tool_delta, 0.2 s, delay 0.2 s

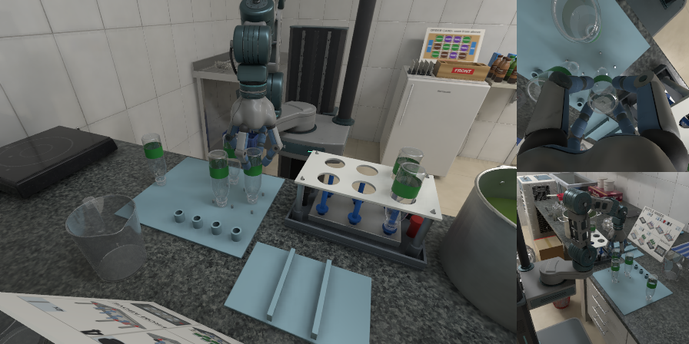R -10 327 574, 0 100 0, 91 0 -41, 49, tips 0 -34 158, 35 0 158, 0 34 158, -35 0 158. Base. Camera 484, 1 55 84, 100 -1 0

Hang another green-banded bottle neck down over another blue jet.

R500500499500500500480t500507497i489500496m500489496r511500496 B500500500
